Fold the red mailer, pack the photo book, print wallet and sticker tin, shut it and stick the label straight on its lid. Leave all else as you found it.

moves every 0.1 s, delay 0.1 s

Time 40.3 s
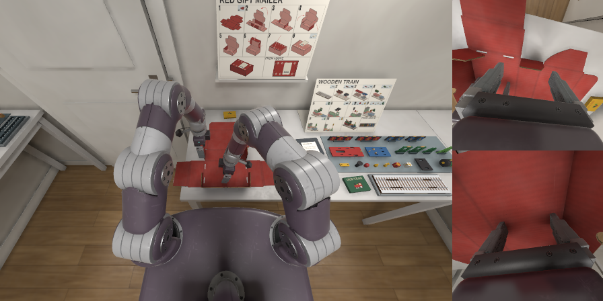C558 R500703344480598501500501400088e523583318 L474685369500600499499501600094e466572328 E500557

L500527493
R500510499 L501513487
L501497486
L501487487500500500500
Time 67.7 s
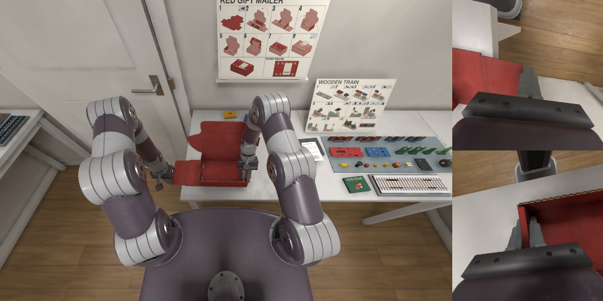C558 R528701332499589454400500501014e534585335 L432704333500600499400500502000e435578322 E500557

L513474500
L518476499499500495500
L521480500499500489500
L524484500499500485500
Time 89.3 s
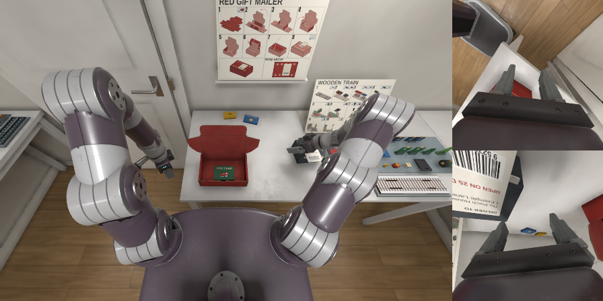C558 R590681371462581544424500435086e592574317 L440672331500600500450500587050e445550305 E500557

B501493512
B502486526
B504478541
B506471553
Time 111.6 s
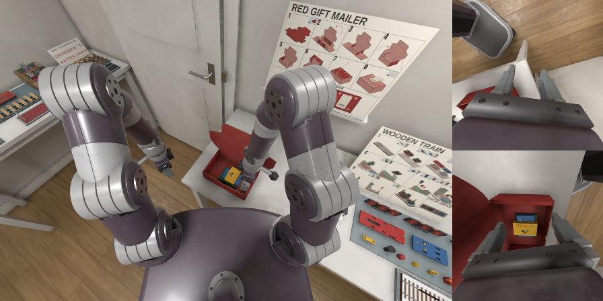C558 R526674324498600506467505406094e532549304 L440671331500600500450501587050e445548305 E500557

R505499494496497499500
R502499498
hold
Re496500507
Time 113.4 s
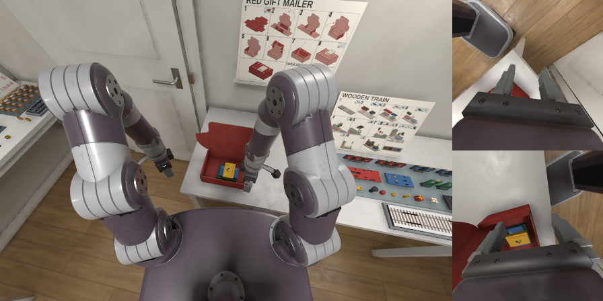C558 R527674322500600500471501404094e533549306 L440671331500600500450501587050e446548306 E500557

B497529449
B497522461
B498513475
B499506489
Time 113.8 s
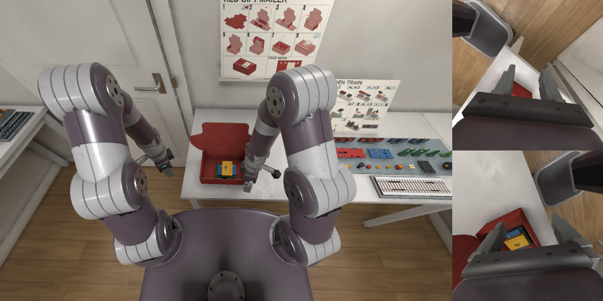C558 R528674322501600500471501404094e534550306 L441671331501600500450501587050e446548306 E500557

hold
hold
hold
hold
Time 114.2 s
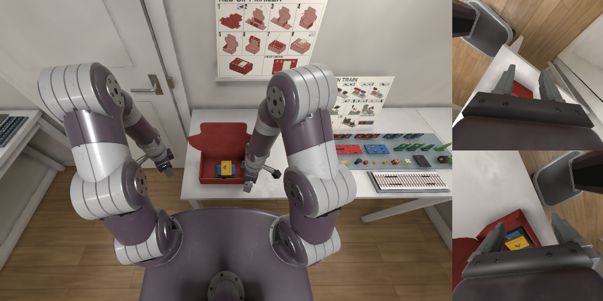C558 R527675322500600500471500404094e533550306 L440670331500600500450500587050e445548305 E500557

hold
hold
hold
R502501515500494500500 L506498508500509500513
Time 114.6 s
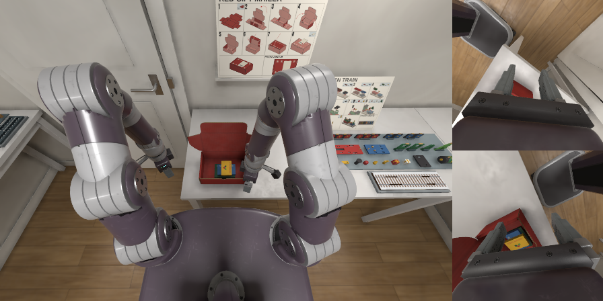C558 R528674322500600500471501404094e533549306 L440671331501600500450501587050e445548305 E500557

R503504532500488500500 L511497519500518500535
R504509547500482500500 L517496530500527500500
R504514553500480501500 L519495534501532500514
R504518538500486501500 L516496528501527500500
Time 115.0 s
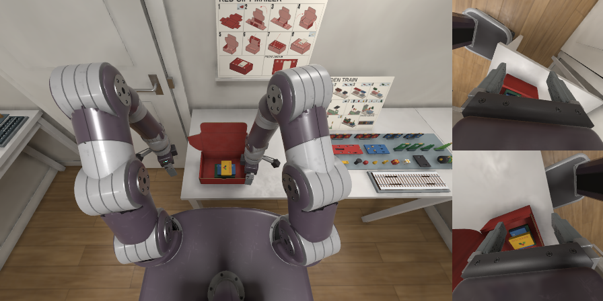C558 R528676334500600500486500401094e535553312 L444670339500600499472501596085e448550308 E500557

R502519517501494500500 L511497518501517500500
R501512503 L506498507501508500500
R500504499501499500500 L501498500500503500500
hold
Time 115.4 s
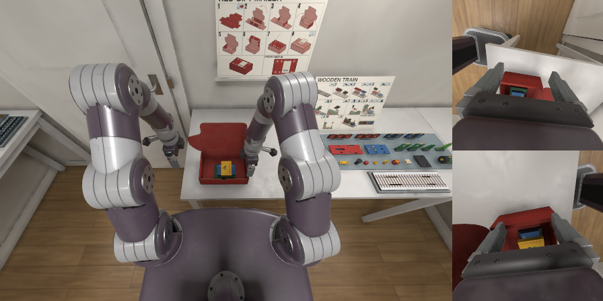C558 R529684344500600500499500400094e535561319 L449669347500600500500500600094e451551310 E500557

hold
hold
hold
L501499499
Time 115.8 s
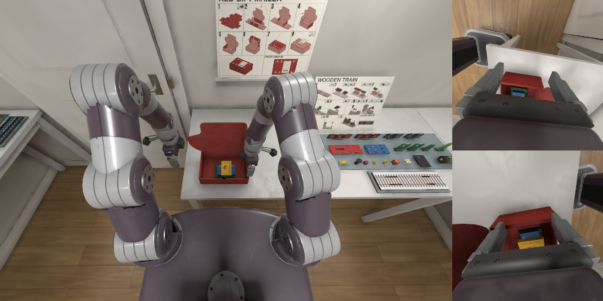C558 R529684344500600500500500400094e535561319 L449669347500600500501500600094e451551311 E500557

hold
L501499499
L501499499
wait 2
R500501499
R500503499
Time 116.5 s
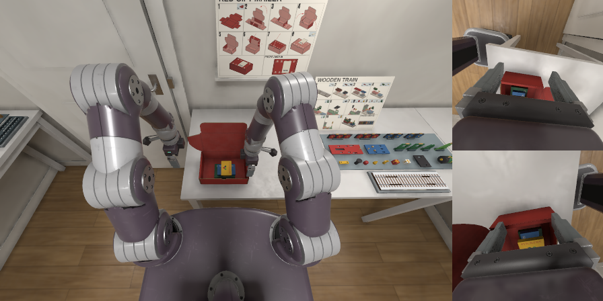C558 R529684344500600500500500400094e535561319 L450669347500600500500500600094e452551311 E500557

R500505499
R501506499
R501507499
R501508499
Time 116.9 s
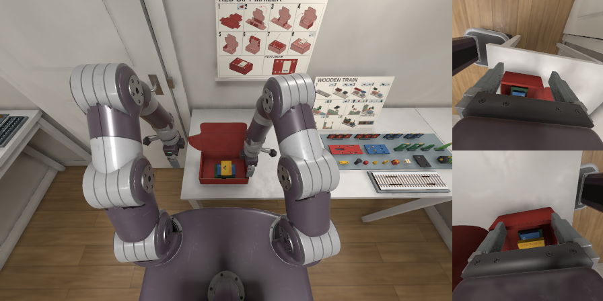C558 R529685345500600501500501400094e535563321 L450668347500600500500500600094e452551311 E500557

R501508498
R501509498
hold
hold
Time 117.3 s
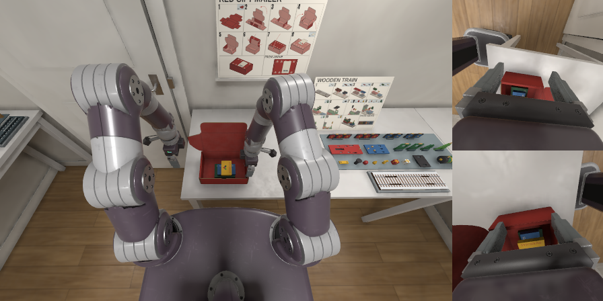C558 R529685345499600501500501400094e535563321 L450669347500600500500500600094e452551312 E500557

hold
L501499508
L503500517
L509500524
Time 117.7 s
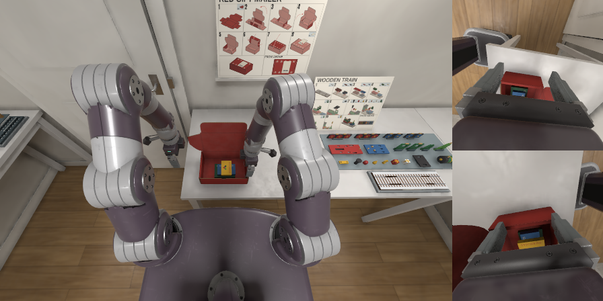C558 R529685345499600501500501400094e535563321 L450668349500600500500500600094e452552313 E500557

L515500525
L524500516
L530499503
L523499485
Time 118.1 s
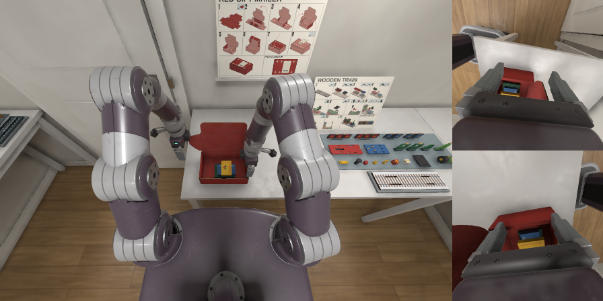C558 R529685345499600501500501400094e535563321 L456669357500600499500501600094e456555317 E500557

L514499471
L516499465
L525499466
L535500475
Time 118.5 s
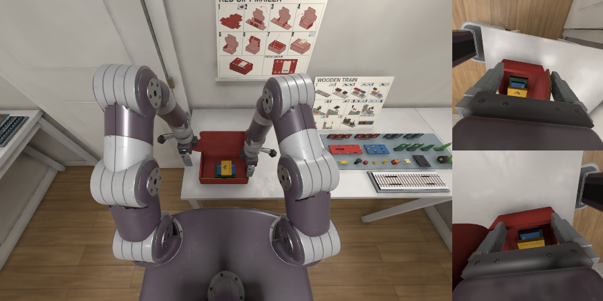C558 R529685345499600501500501400094e536563321 L464669348500600500500500600094e461552312 E500557

L540500488
L538499505
R499509499 L534501519
L524500528
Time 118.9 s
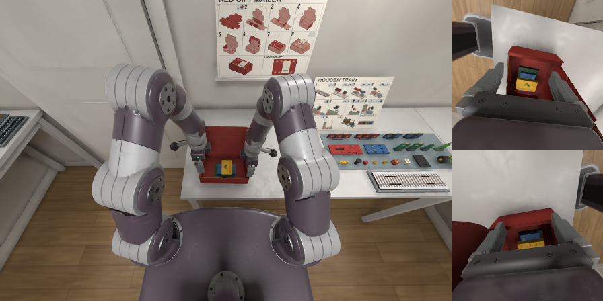C558 R529685345500600501500501400094e535563322 L478668342500600500499500600094e469551309 E500557

L515500527
L508500518
L502499505
L498499487501500500500
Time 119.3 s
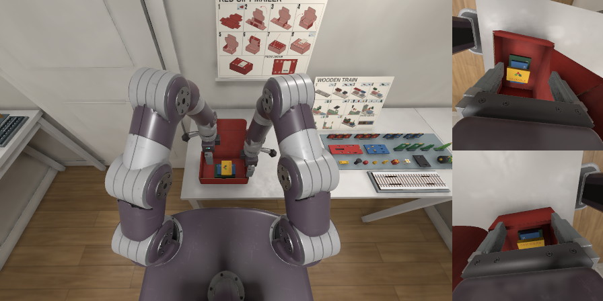C558 R529685345500600501500501400094e535563321 L486669352500600499500501600094e473555314 E500557

L495500471
L488502457500500498500
L479504452500500495500
L467508470499500491500
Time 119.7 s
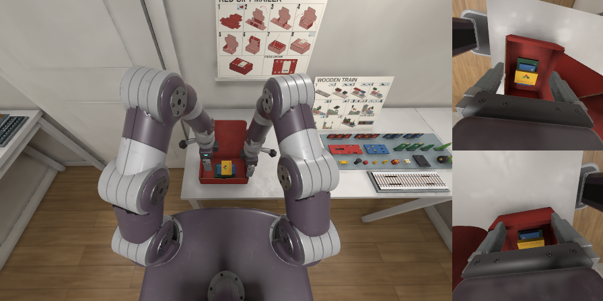C558 R529685345499600501500501400094e535563321 L483669341501600501500499600094e471551309 E500557

L457512495499500487500
R501505499 L463517516499500483500
R501498498 L484525534500500480500
R509487498 L502528538501500482500
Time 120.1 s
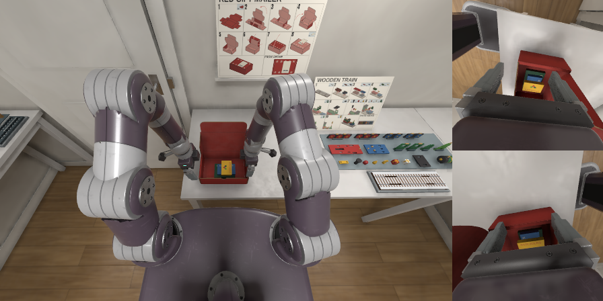C558 R529685345499600501500501400094e535563321 L468674336520598500500500600094e456553310 E500557

R524475497 L508524526501500489500
R538469497 L507516510501500495500
R546468501
R543473505 L502501499
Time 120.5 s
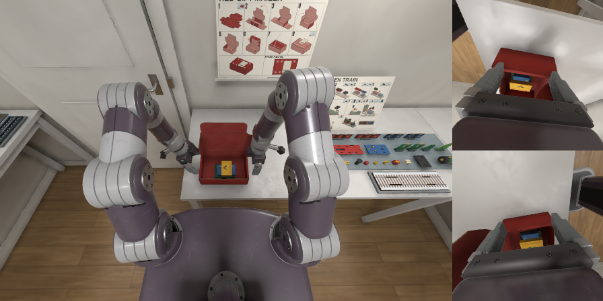C558 R538677343500600500500500400094e542556315 L469684346537593499500500600094e450566318 E500557

R531482506
R518491505
R508496502
hold
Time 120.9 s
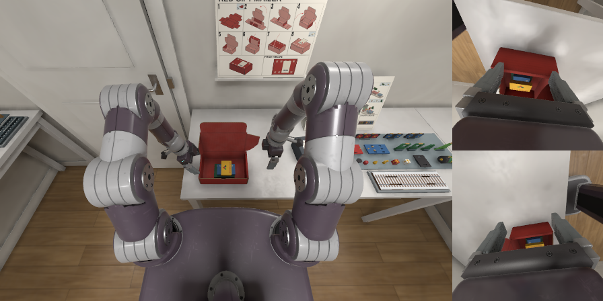C558 R551669346500600500500500400094e551551311 L469685347537593500500500600094e449567319 E500557

hold
L500500499
L501502499
L501505498
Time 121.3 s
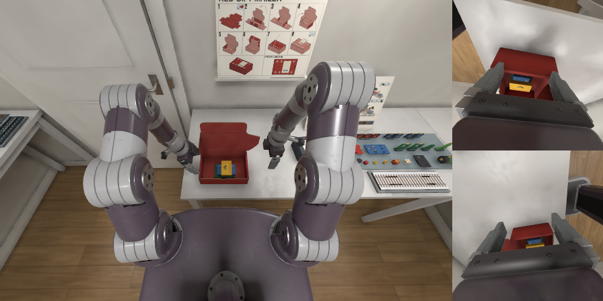C558 R552668346500600500500500400094e551551311 L470685347537593500500500600094e450567319 E500557

L501507498
L500507498
L500507499
L500508499
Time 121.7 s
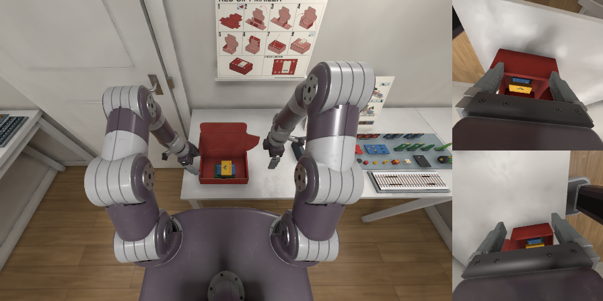C558 R552669346500600500500500400094e551551311 L470687347538593500500500600094e450569320 E500557

hold
L500509499
hold
hold
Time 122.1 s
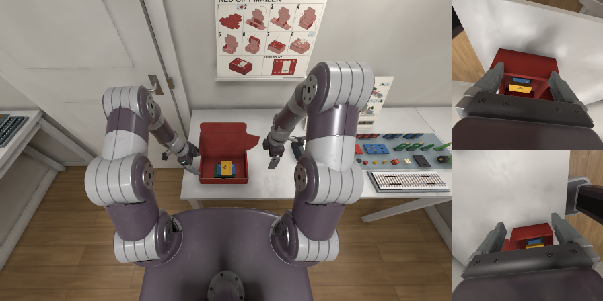C558 R552669347500600500500500400094e551551312 L470687348539592500500500600094e449569321 E500557

R498499509
R496499519
R490500526
R484500526
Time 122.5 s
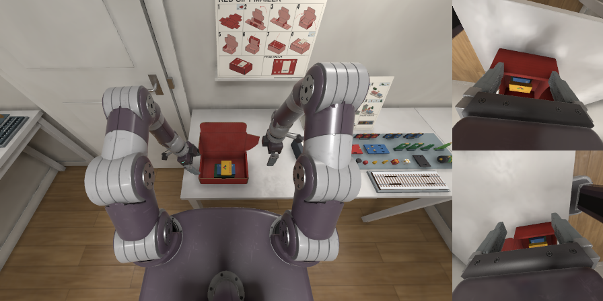C558 R551668352500600500500500400094e550552314 L470687348539592500500500600094e449569321 E500557

R475499516
R470499502
R477499486
R487500472
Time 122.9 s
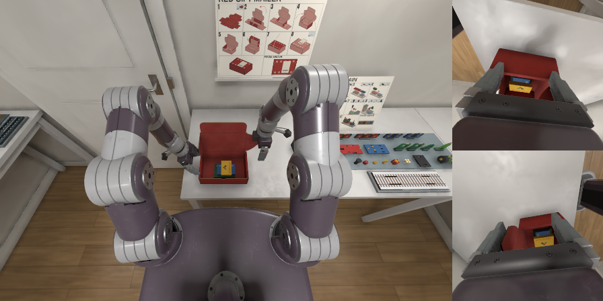C558 R541668356500600500500500400094e545555316 L470687347539592500500500600094e449569321 E500557

R485500465
R475499465
R466499475
R461500488
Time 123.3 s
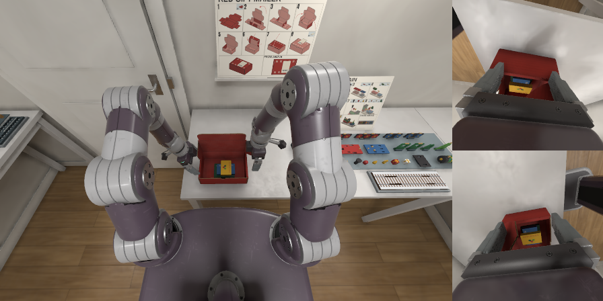C558 R532668343500600501499501400094e540551310 L469687348538592500501500600094e449569321 E500557

R463500505 L501508499
R467501519
R476501527 L503509499
R485499527
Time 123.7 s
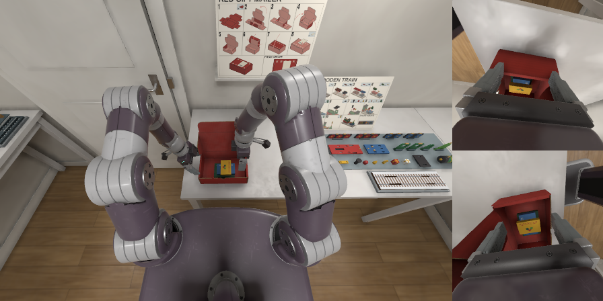C558 R518669346500600500499500400094e532552310 L470687348538592500501500600094e449569321 E500557

R492499518
R497499506
R500493491
R500483480501500500481
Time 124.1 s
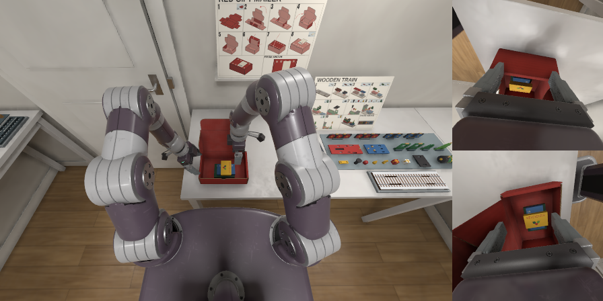C558 R515668351500600500500500400094e529555313 L470687347539592500501500600094e449569321 E500557

R497467478503500500500
R493452483506500500469
R489443494509500500500
R487442506510500499471
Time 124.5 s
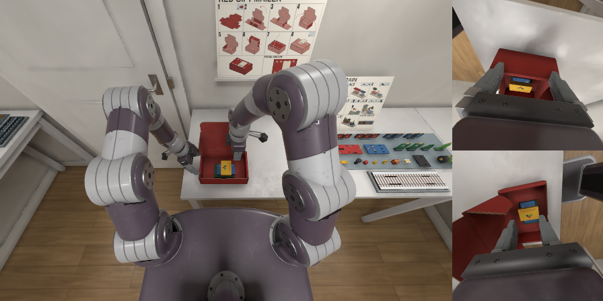C558 R513652344500600507499507400045e532545301 L470687348539592500501500600094e449570322 E500557

R486445519510500499500
R486454530510500500490
R488472543509500500500
R491489550508499500495
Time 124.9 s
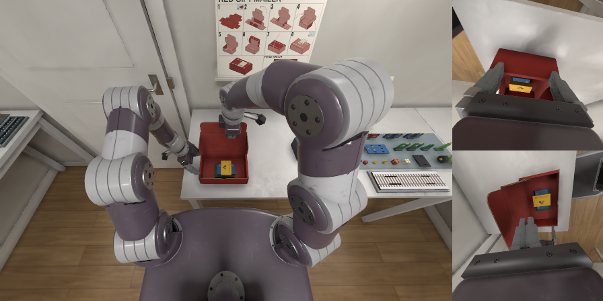C558 R507631353500598522499522402004e535538289 L470687348539592500501500600094e449570322 E500557

R494499542506500500500
R497501528504500500500
R499500513
hold
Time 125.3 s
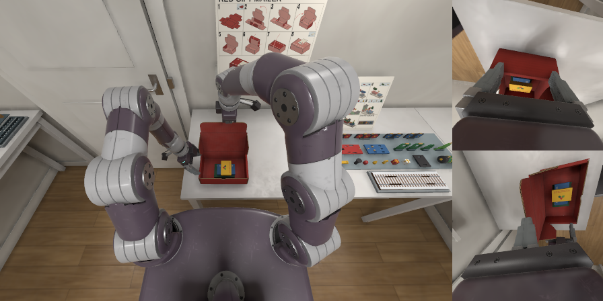C558 R505630368500596529500529404000e532542296 L470687347539592500501500600094e449569321 E500557

R500500501
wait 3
R499500501
hold
hold
R500500501
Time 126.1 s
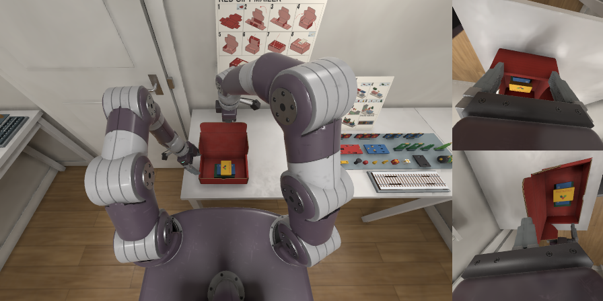C558 R505630368500596529500529404000e532542297 L470687348539592500501500600094e449569321 E500557

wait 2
R500501501
R500502503
R500503505
R499504504500501500500
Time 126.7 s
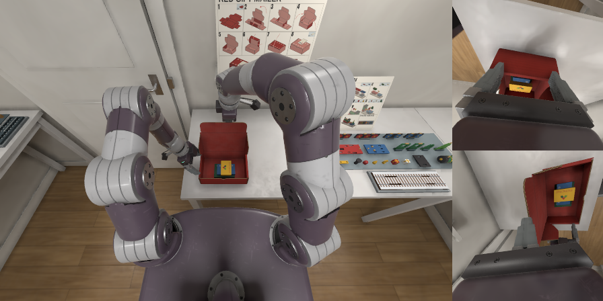C558 R505631369500596529500529404000e532543298 L470687348539592500501500600094e449569321 E500557

R499505501
R500505500
R500505500
R500505500
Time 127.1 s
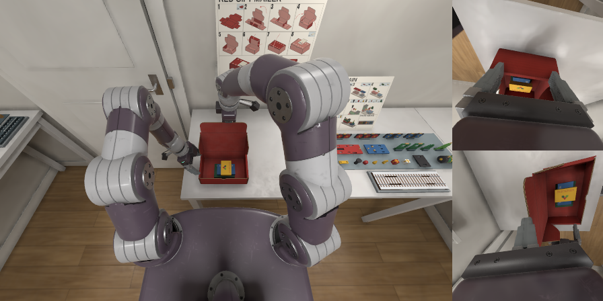C558 R505633370500596529499529404000e531544299 L470687348539592500501500600094e449569321 E500557

R500500500
hold
hold
hold
hold
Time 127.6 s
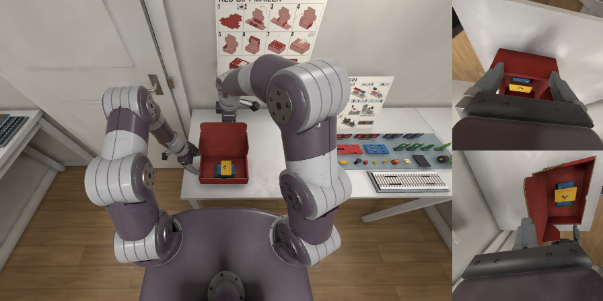C558 R505632370500596529499529404000e531544299 L470687348539592500501500600094e449569321 E500557

hold
R500501493
R500502485
R500504482499500500500
R500506481497500500500
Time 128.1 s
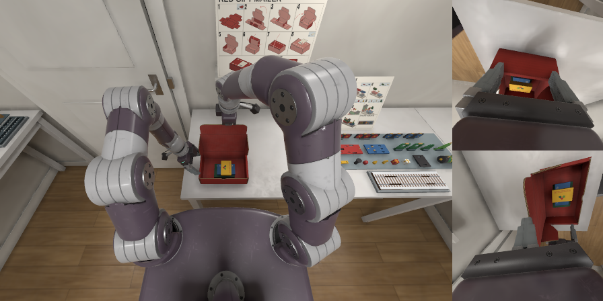C558 R505633366500596530499530404000e531542297 L470687348539592500501500600094e449569321 E500557

R500510475496500499500
R501514469495500499500
R501521471490500500500
R500528480486500500500
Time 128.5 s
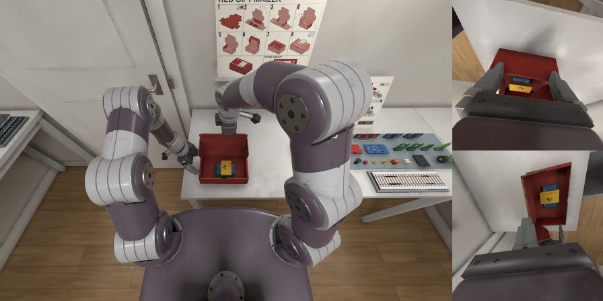C558 R505635355500597524499524403000e532540292 L470687348539592500500500600094e449570322 E500557

R500534492483500499500
R500538499483500500500
R501538500489500500500 L500510499
R501534498
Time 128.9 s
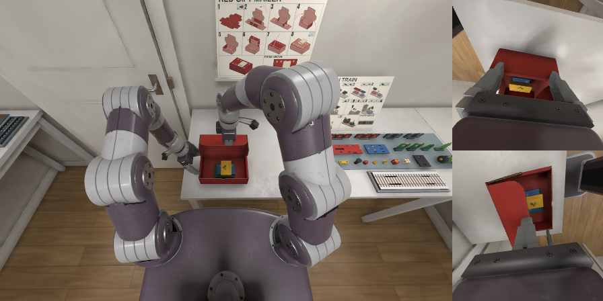C558 R505648351500600502499502400000e529545300 L470687347539592500500500600093e449569321 E500557

R500505500501500499500 L500509499
R500472506504500500500
R500455516507500500500
R500456522509500500500
